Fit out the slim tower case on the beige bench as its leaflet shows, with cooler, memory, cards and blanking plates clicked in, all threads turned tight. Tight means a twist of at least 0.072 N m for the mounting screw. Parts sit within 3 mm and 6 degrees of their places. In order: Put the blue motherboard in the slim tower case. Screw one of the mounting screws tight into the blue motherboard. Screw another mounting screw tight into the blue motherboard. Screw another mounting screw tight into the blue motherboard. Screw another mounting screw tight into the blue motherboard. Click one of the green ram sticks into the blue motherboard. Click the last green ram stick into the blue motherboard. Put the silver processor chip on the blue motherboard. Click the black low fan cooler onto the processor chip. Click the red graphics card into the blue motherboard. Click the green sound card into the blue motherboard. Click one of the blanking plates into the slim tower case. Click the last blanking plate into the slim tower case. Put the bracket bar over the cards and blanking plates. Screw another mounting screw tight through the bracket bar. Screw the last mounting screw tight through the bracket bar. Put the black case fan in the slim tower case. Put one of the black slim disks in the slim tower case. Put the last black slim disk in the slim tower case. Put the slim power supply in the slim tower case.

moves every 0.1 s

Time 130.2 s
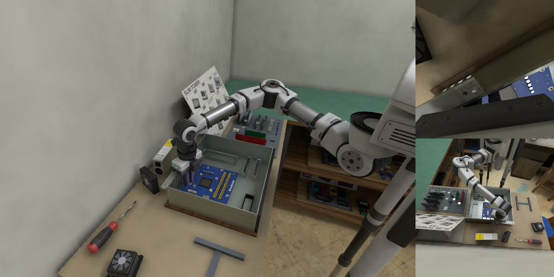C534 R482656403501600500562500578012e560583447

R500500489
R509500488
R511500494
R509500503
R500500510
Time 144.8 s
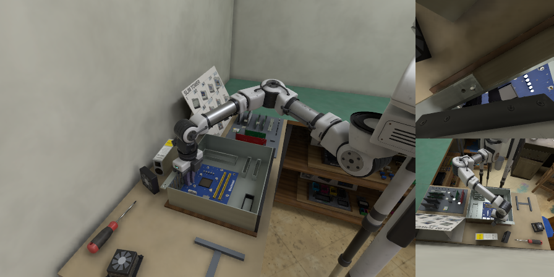C534 R483656403501600500562500578013e560583447

R502501495500485499500
R501500497500472500500
R500501499500466500500
R500501500500467500500
R500500500500479500500
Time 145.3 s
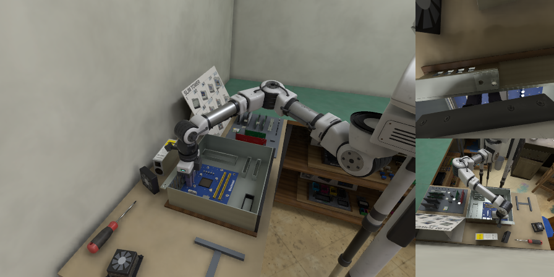C534 R484656402501600500528499596013e560584447

R501500499500492500500
hold
R500500500500500500487
hold
hold
hold
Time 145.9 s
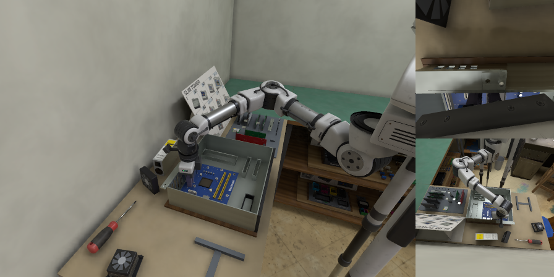C534 R484656401501600500515499599009e560584447

hold
hold
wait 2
R500501500500505500500
R500501500500510500500
R500501500500513500500
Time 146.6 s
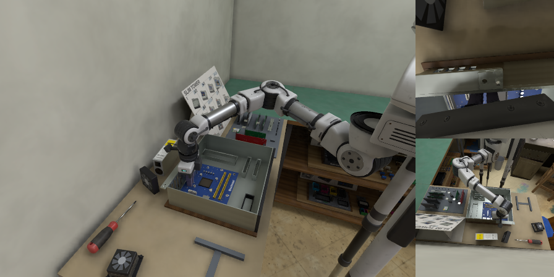C534 R484656401501600500524500597008e560584447

R500501500500513500500
R500501500500513500500
R500500500500513500500
R500500500500513500500
R500500500500513500500
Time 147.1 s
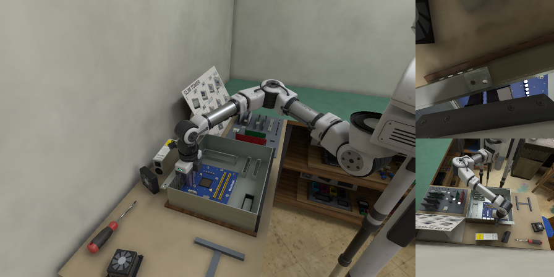C534 R484656401501600500547499588008e560583447

R500500500500513500500
R500500500500513500500
R500500500500513500500
R500500500500513500500
R500500500500513500500
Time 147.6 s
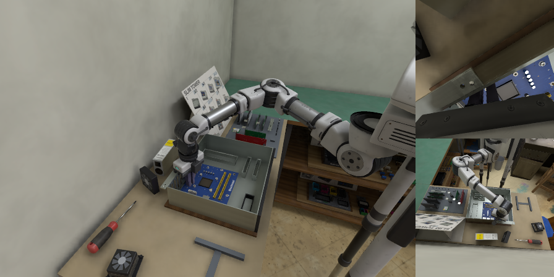C534 R484656401501600500566499575008e560582447

R500500500500513500500
R500500500500513500500
R500500500500512499500
R500500500500512499500
R500500500500513500500
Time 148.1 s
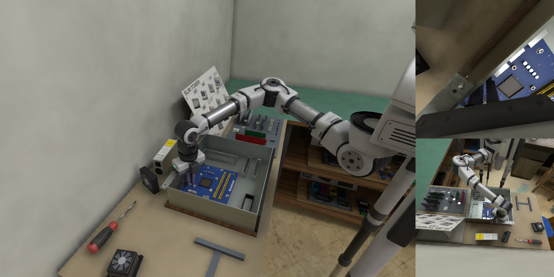C534 R484656401501600500582499558008e560581447

R500500500500510500500
R500500500500506500500
R500500500500504500500
R500500500500504500500
R500500500500504500500
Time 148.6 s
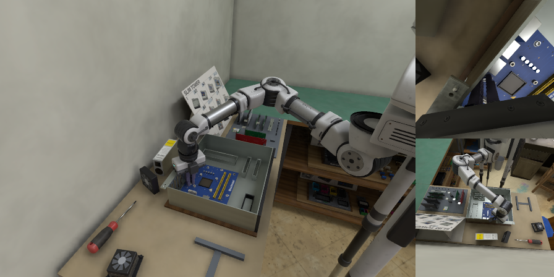C534 R484656401501600500588499548008e560580446

R500500500500505500500
R500500500500508500500
R500500500500510500500
R500500500500507500500
R500500500500503500500
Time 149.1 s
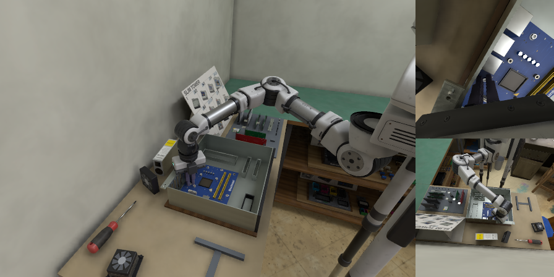C534 R484656401501600500593499537008e560580446

hold
hold
R500500500500500500510
R500500500500500500505
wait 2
R500500500500492499500
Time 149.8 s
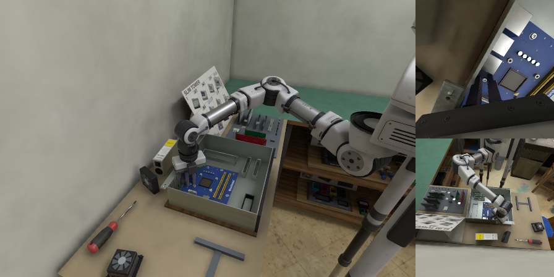C534 R484656401501600500593499536013e560580446

R500500500500478500500
R500501500500468500500
R500501500500465500500
R497500500500472500500
R492500500500486500500
